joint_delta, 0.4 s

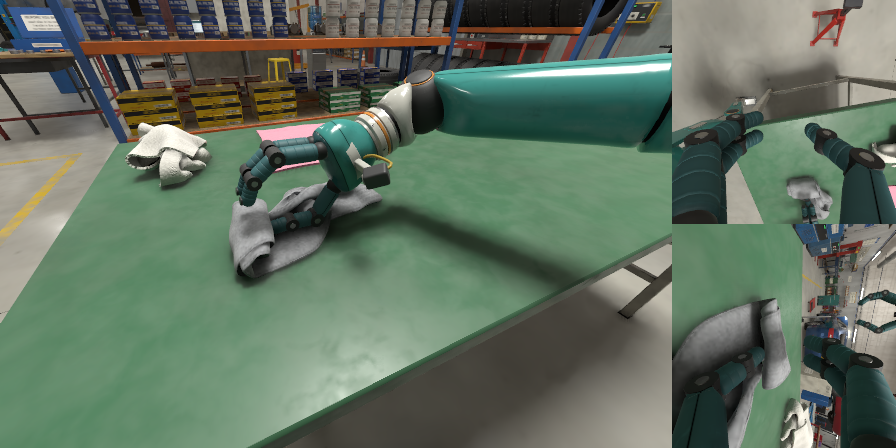R joints 59 37 -55 73 128 -63 -86, 461 13 874, -24 88 -40, -11 39 91, 43, tips 0 -30 145, 12 29 146, -12 29 146. L joints 111 94 -103 120 -76 76 42, 379 341 1001, 0 0 -100, 100 -3 0, 45, tips 0 32 145, 12 -30 146, -12 -31 146. Torso joints 478. Base. Head -11 37. Camera 193 -17 1045, 78 -16 -60, -20 -98 0

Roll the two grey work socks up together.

R504509499504495497506500t500500500m500500500 L500500500500500500500501t500501500i500500500m500500500 B500500500 E500500
